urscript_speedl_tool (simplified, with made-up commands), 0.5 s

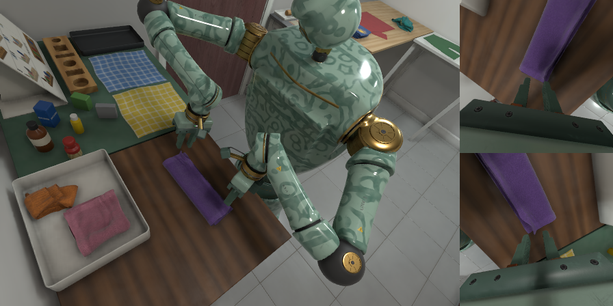R -16 631 509, -19 98 -10, -89 -22 -41, 26. L 141 630 327, -23 96 -19, 55 29 79, 26. Base. Camera 716, 17 78 61, 98 -21 0

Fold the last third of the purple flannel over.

right: speedl(in_tool([0.003, 0.061, -0.047, 0.39, -0.20, 1.06]), a=5)
right: rq_move(194)
left: speedl(in_tool([0.003, -0.066, -0.046, -0.44, -0.23, -0.98]), a=5)
left: rq_move(195)
set_base([0.000, 0.000, 0.000])
